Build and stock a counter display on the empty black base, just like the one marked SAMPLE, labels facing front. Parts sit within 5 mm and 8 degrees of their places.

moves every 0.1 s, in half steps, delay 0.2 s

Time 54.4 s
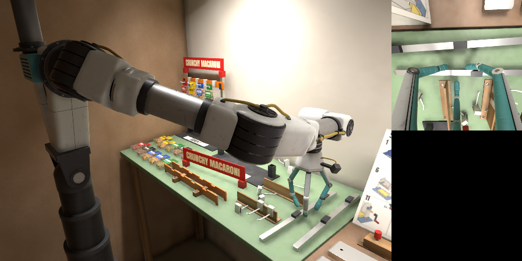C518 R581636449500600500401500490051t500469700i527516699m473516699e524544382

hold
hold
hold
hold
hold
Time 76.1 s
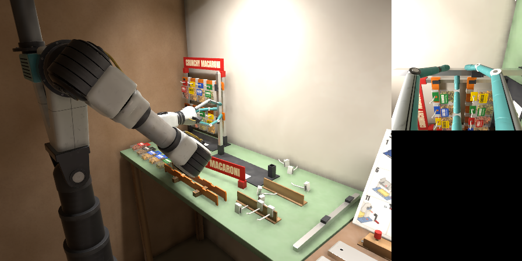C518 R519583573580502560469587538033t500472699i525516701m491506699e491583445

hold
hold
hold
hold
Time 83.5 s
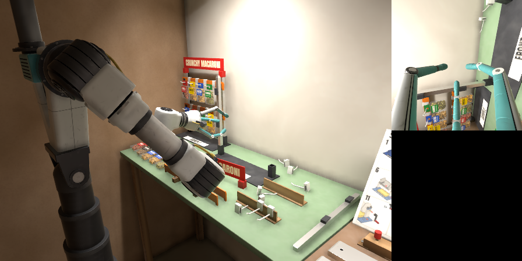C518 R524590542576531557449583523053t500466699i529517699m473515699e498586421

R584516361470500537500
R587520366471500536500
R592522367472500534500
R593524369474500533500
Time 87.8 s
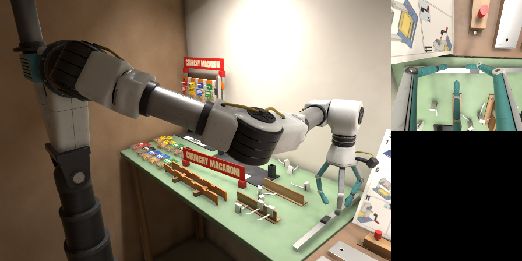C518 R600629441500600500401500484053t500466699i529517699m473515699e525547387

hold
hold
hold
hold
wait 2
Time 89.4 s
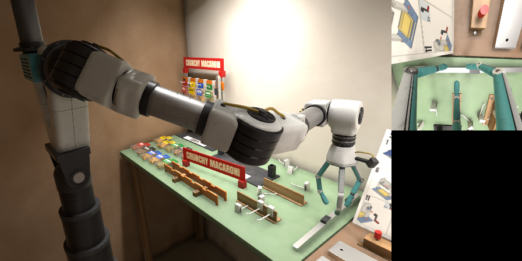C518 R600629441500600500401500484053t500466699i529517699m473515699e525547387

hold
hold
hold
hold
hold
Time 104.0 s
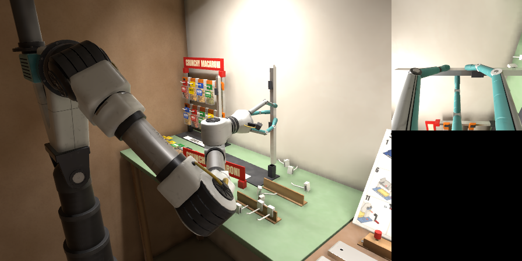C518 R566571510578501563470588536033t500473700i525516700m491507700e500579377

hold
hold
hold
hold
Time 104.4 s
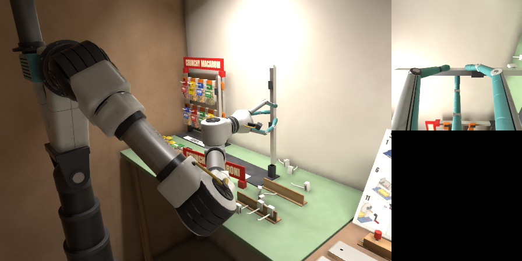C518 R566571510578501563470588536033t500473700i525516700m491507700e500579377

hold
hold
hold
hold
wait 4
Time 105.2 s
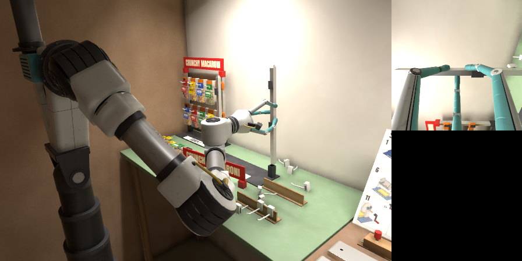C518 R566571510578501563470588536033t500473700i525516700m491507700e500579377

hold
hold
hold
hold
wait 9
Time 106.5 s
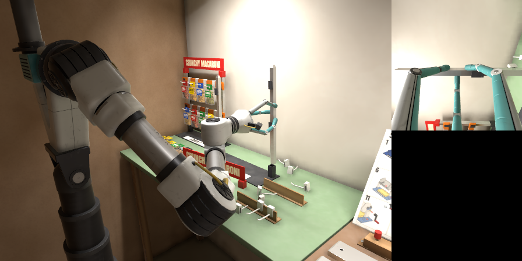C518 R566571510578501563470588536033t500473700i525516700m491507700e500579377

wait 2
R497502500504500501500
R497508497507498504500
R497510497507498504500
hold
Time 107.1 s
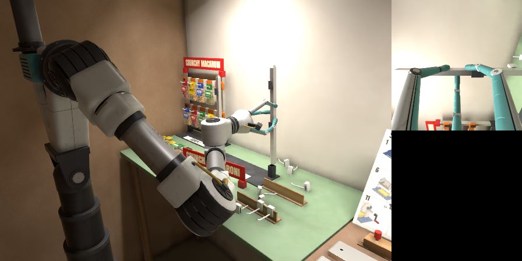C518 R566572510578501563470588537033t500473700i525516700m491507700e500579377

hold
hold
hold
hold
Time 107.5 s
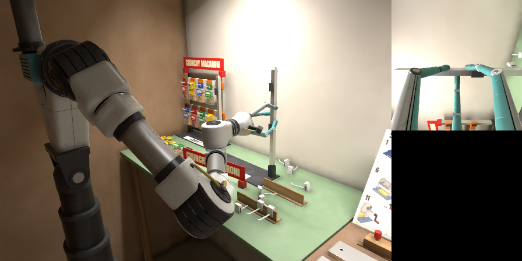C518 R566573510577500563468587539033t500473700i525516700m491507700e499579376

hold
hold
hold
hold
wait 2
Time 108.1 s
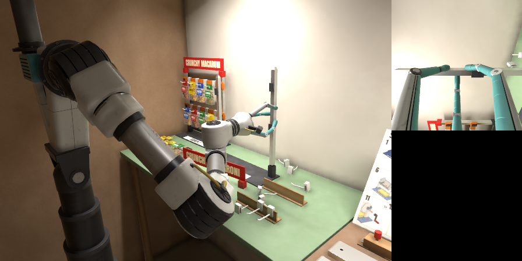C518 R566573510577500563468587539033t500473700i525516700m491507700e499579376

hold
hold
hold
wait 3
R497496500
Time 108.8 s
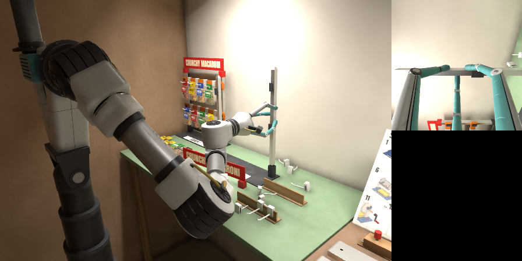C518 R566573510577500563468587539033t500473700i525516700m491507700e499579376

hold
hold
hold
hold
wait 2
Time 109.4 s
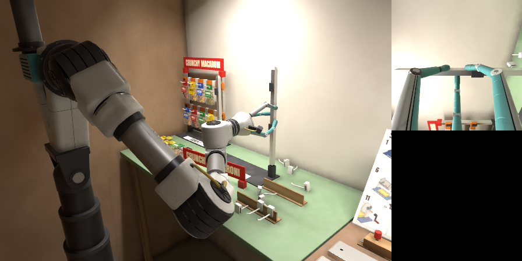C518 R566573510577500563468587539033t500473700i525516700m491507700e499579376

hold
hold
hold
hold
hold
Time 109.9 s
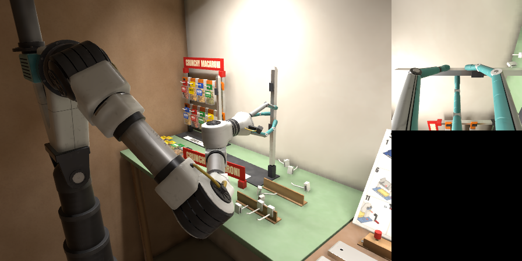C518 R566573510577500563468587539033t500473700i525516700m491507700e499579376

hold
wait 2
R497504500
R497514500
R497526500
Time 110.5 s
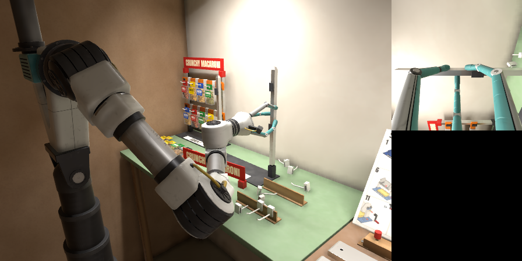C518 R566573510577500563468587539033t500473700i525516700m491507700e499579376

R497536500
R497546500
R497550500
R497550500
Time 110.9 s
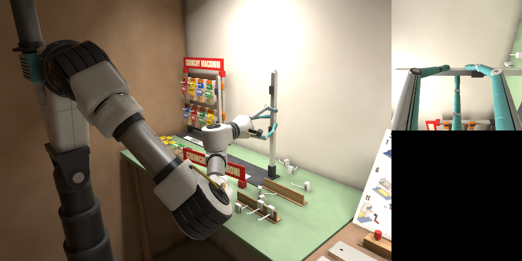C518 R566577510577500563468587539033t500473700i525516700m491507700e498580376

R497542500
R497528500
hold
hold
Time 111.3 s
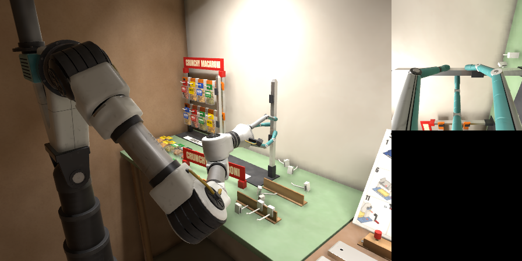C518 R566585510577500563468587539033t500473700i525516700m491507700e495583376

hold
hold
hold
hold
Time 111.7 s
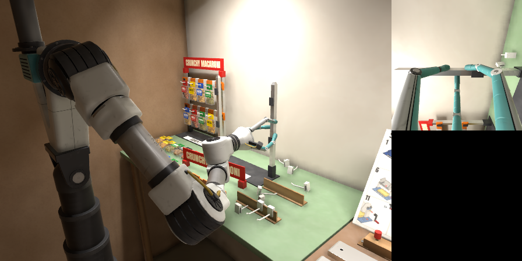C518 R566587510577500563468587539033t500473700i525516700m491506700e494583376

hold
hold
hold
hold
R496498502
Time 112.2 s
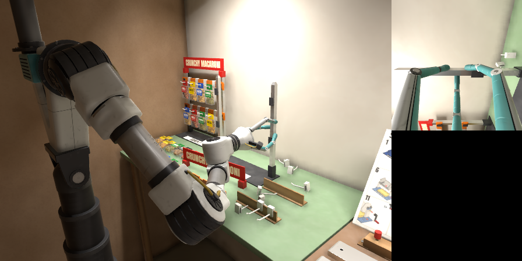C518 R566587510577500563468587539033t500472700i525516700m491506700e494583376

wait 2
R497498500
Rt500490500i503502500m490506500
Rt500488500i505503500m492504499
Rt500488500i506504500m493504498
Rt500499500i502501500m490506500
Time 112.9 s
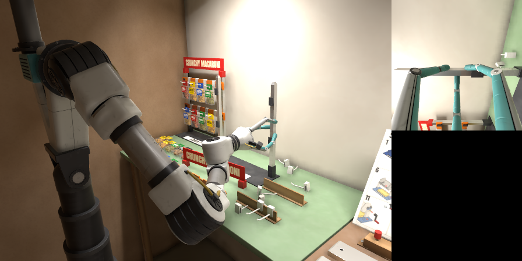C518 R566587510577500563468587539035t500470700i525516700m490507700e494583377

Rt500504500i500499500m489506501
Rt500506500i499498500m492504501
Ri499498500
hold
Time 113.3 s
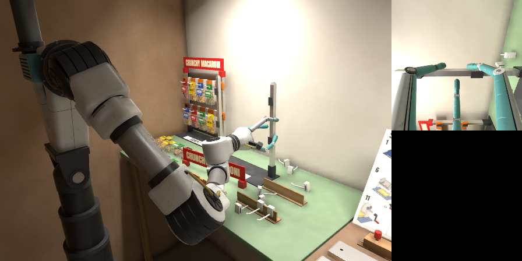C518 R566587510577500563468587539054t500463700i530519700m476514699e494583376

hold
hold
hold
hold
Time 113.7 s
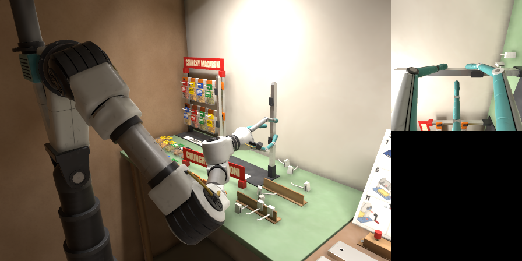C518 R566587510577500563468587539053t500466700i529517700m473516699e494583376

hold
hold
hold
hold
hold
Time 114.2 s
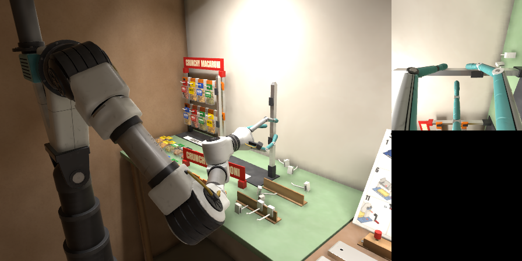C518 R566587510577500563468587539053t500466700i529517700m473516699e494583376

hold
hold
hold
hold
hold
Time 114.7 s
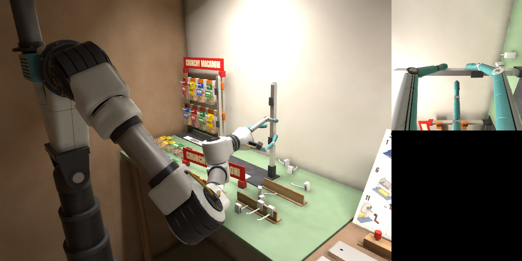C518 R566587510577500563468587539053t500466700i529517700m473516699e494583376

hold
hold
hold
hold
hold
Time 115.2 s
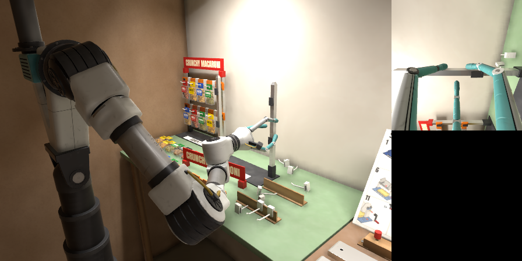C518 R566587510577500563468587539053t500466700i529517700m473516699e494583376

hold
hold
hold
hold
hold
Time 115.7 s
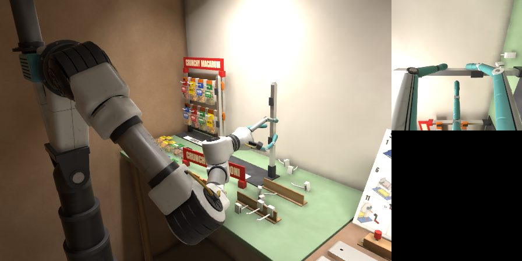C518 R566587510577500563468587539053t500466700i529517700m473516699e494583376

hold
hold
hold
hold
hold
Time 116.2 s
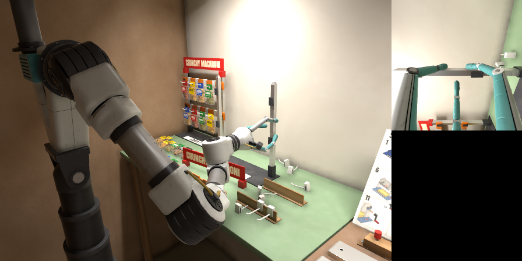C518 R566587510577500563468587539053t500466700i529517700m473516699e494583376

hold
hold
hold
hold
hold
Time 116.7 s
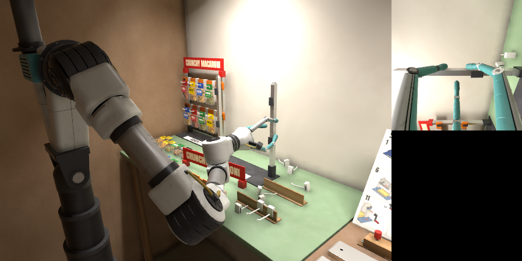C518 R566587510577500563468587539053t500466700i529517700m473516699e494583376

hold
hold
hold
hold
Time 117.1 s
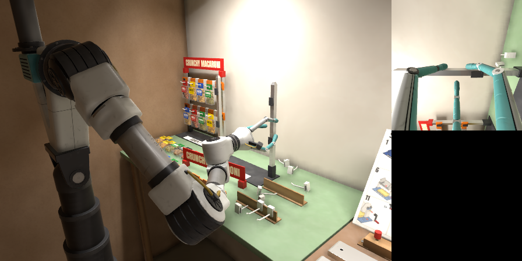C518 R566587510577500563468587539053t500466700i529517700m473516699e494583376

hold
hold
hold
hold
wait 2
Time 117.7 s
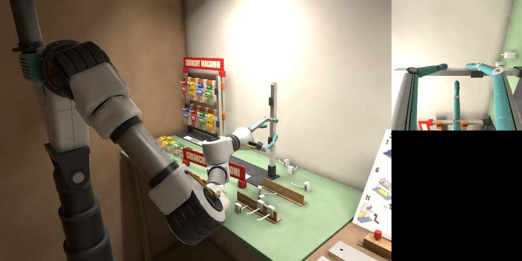C518 R566587510577500563468587539053t500466700i529517700m473516699e494583376

hold
hold
hold
hold
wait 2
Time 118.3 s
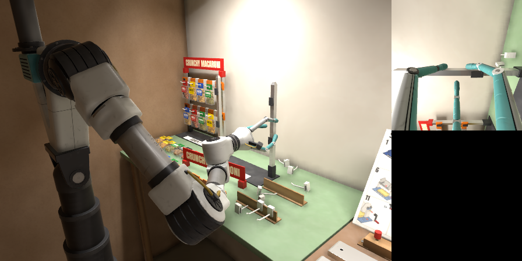C518 R566587510577500563468587539053t500466700i529517700m473516699e494583376

hold
hold
hold
hold
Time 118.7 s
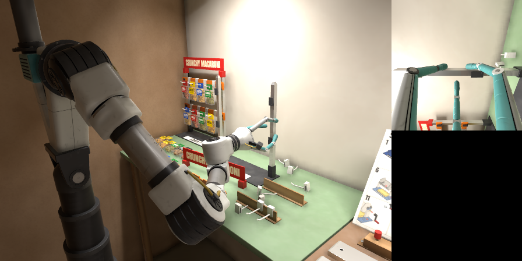C518 R566587510577500563468587539053t500466700i529517700m473516699e494583376

hold
hold
hold
hold
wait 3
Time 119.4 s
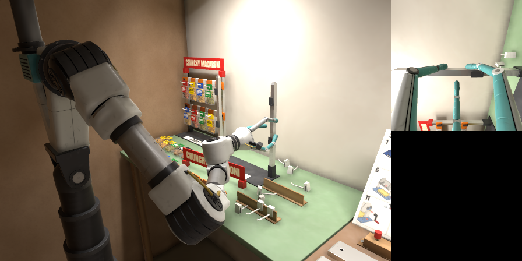C518 R566587510577500563468587539053t500466700i529517700m473516699e494583376

hold
hold
hold
hold
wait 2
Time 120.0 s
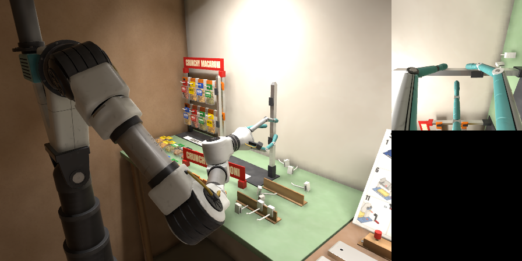C518 R566587510577500563468587539053t500466700i529517700m473516699e494583376

hold
hold
hold
hold
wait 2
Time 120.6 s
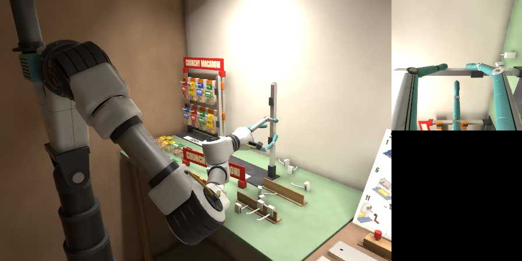C518 R566587510577500563468587539053t500466700i529517700m473516699e494583376

hold
hold
hold
hold
hold
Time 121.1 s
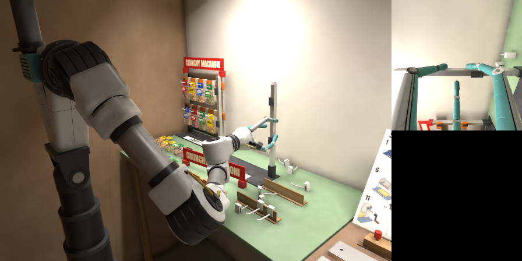C518 R566587510577500563468587539053t500466700i529517700m473516699e494583376

hold
R478498486t500505499i496498500m503498500
R462498471t500506499i496497500m504497500
R450498463t500506500i496497500m504497500
R454496464t500504500i496497500m503498500
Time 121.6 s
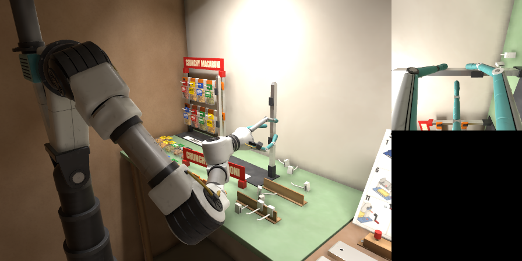C518 R566587510577500563468587539051t500467700i528516700m474515699e494583376

R468496476i496498499m504498499
Rt500510497i486492496m514492496e502490483
Rt500503499i497498499m503499499
Rt500508498i491495498m507496498
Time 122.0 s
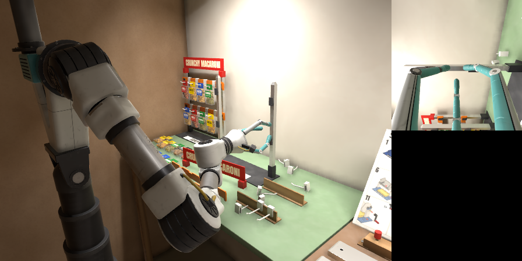C518 R559587504577500564468587539038t500474699i522513699m479512699e492582370

Rt500496502i506504503m492505503
Ri506504502
Rm493504502
hold
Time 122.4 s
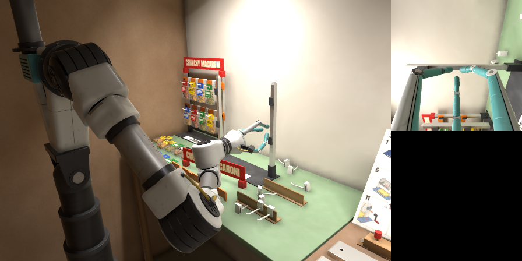C518 R559587504577500563468587539022t500481698i514508698m486508698e492582370

R495494506500498500500t500499500
R486490519498492496500
R470480543497482492500
R447470568492472485500e511498515
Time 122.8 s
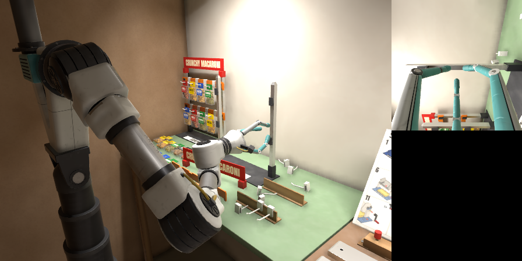C518 R559587504577500564468587539036t500476699i521512699m479512700e492582370

R425458594490460478500e514498523
R399450613486448471500e520498531
R371448626482438463500e527494535
R345446632479430454500e533492541
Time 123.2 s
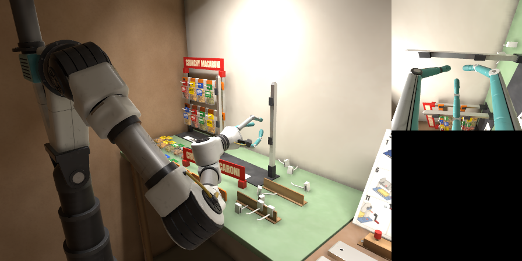C518 R552583513569497573469590532036t500475699i521512699m479512700e494582372

R322450628477424445500e538488547
R300460616474418436500e540484552
R286476598472414429500e541480556
R282494576469412424500e542478559
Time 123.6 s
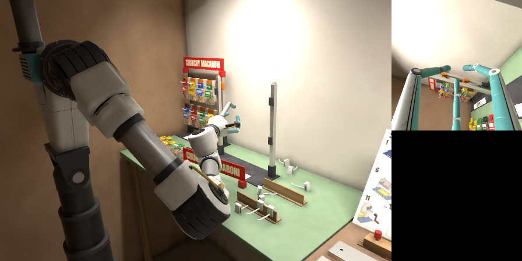C518 R528575535539494592483597514036t500475699i521512699m479512700e498581379

R288516552467412420500e540478560
R299530527468414418500e538478563
R317542503470416420500e533478562
R345556485471422421500e532476558
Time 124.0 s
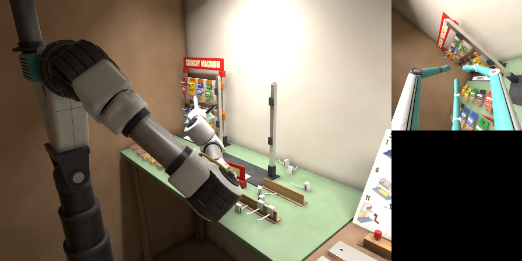C518 R493574549494503600519598499036t500475699i521512699m479512700e505577388

R378566469472428424500e531472555
R406570459472434429500e530470551
R434568454474442436500e528470544
R456560456479452446500e523472537
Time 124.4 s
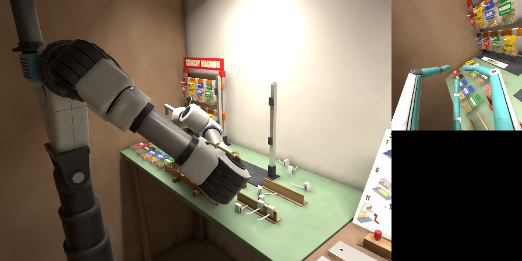C518 R465584548460528587559581502036t500475699i521512699m479512700e511574398

R472548462482462457500e520476531
R484536470485470468500e515480522
R492522479490480478500e511486515
Re506492508
